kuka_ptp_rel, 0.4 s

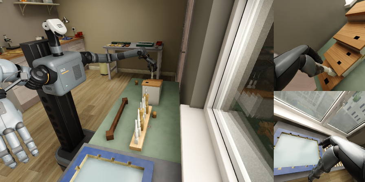R joints 43 134 -41 111 108 -54 34, 471 -546 383, 0 0 -100, 91 -42 0, 96, tips 17 -13 122, 29 106 123, 6 107 125, -18 107 121. L joints 7 72 9 87 73 -65 -7, 561 594 180, 4 4 -100, -100 4 -4, 11, tips 17 -34 124, 25 -59 124, 6 -64 126, -14 -43 57. Torso joints 574. Base. Camera 872 -682 703, -30 81 -50, 94 34 -2

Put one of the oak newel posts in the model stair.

R: PTP_REL {A1 0.01, A2 0.01, A3 -0.05, A4 -0.01, A5 0.02, A6 0.04, A7 -0.03}
L: PTP_REL {A1 1.10, A2 1.44, A3 0.91, A4 0.15, A5 1.03, A6 -2.08, A7 0.45}
L: GRIP(52.1)
L: SET_thumb({thumb_x 0.0, thumb_y 19.7, thumb_z -0.3})
L: SET_index({index_x 1.9, index_y -19.5, index_z 0.7})
L: SET_middle({middle_x 0.0, middle_y -16.5, middle_z -1.0})
L: SET_ring({ring_x 0.1, ring_y 1.7, ring_z 7.2})
